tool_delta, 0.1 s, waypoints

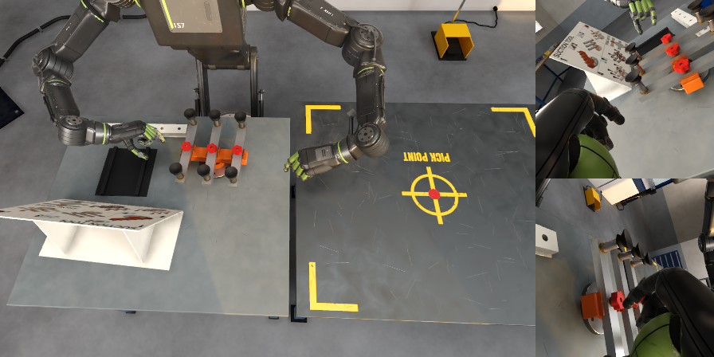R -383 827 533, 47 85 -21, 70 -22 68, 38, tips 15 10 125, 15 83 126, 6 44 75, -10 40 67, -21 39 60. L 77 788 427, -27 96 3, 96 26 9, 49, tips 15 -4 124, 15 -92 126, 6 -44 74, -10 -40 67, -21 -39 60. Base. Camera 965, -2 89 45, 100 3 0

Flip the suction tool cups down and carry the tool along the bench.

R505508510493493483501t500499500i500500500m500500500r500500500l500499500 L495500513497493516497t500499500i500504500m499500500r500500500l500500500 B499500500
